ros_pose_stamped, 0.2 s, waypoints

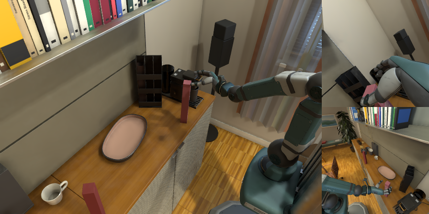R 545 -145 1169, 93 29 -24, 30 -96 1, 79, tips 15 0 124, 21 93 126, 4 93 126. Camera 144 767 1852, 41 -62 -66, -83 -55 0
pose: {position: {x: 0.5446, y: -0.1448, z: 1.1694}, orientation: {x: -0.777, y: -0.119, z: -0.612, w: 0.090}}
gripper: {position: 0.0786}
thumb: {thumb_x: 0.0147, thumb_y: -0.0002, thumb_z: 0.1245}
index: {index_x: 0.0214, index_y: 0.0933, index_z: 0.1255}
middle: {middle_x: 0.0039, middle_y: 0.0934, middle_z: 0.1255}

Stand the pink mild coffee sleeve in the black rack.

pose: {position: {x: 0.5367, y: -0.1457, z: 1.1655}, orientation: {x: -0.780, y: -0.116, z: -0.608, w: 0.090}}
thumb: {thumb_x: 0.0148, thumb_y: -0.0001, thumb_z: 0.1245}
index: {index_x: 0.0214, index_y: 0.0935, index_z: 0.1255}
middle: {middle_x: 0.0039, middle_y: 0.0937, middle_z: 0.1255}
